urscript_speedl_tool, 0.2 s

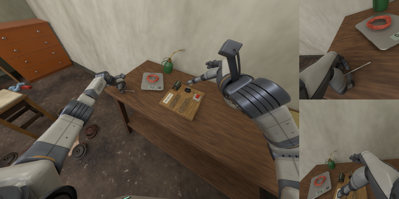R 194 219 332, -37 61 70, 74 -26 62, 96, tips 15 -12 123, 21 106 124, 4 106 125, -13 107 122, -28 104 102. L -184 515 545, 24 97 -6, -7 -4 -100, 5, tips 17 -32 106, 18 -59 108, 7 -44 65, -10 -42 58, -22 -41 52. Camera 512, 0 75 67, 100 0 0

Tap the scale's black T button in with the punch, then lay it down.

speedl(in_tool([0.000, 0.000, 0.000, 0.00, 0.00, 0.00]), a=5) # right
rq_move(0) # right
set_thumb([0.000, 0.000, 0.000]) # right
set_index([0.000, 0.000, 0.000]) # right
set_middle([0.000, 0.000, 0.000]) # right
set_ring([0.000, 0.000, 0.000]) # right
set_little([0.000, 0.000, 0.000]) # right
speedl(in_tool([0.000, 0.000, 0.000, 0.00, 0.00, 0.00]), a=5) # left
rq_move(241) # left
set_thumb([0.000, -0.006, -0.001]) # left
set_index([0.000, 0.000, 0.000]) # left
set_middle([0.000, -0.001, 0.021]) # left
set_ring([-0.002, 0.000, 0.015]) # left
set_little([0.001, 0.005, 0.015]) # left
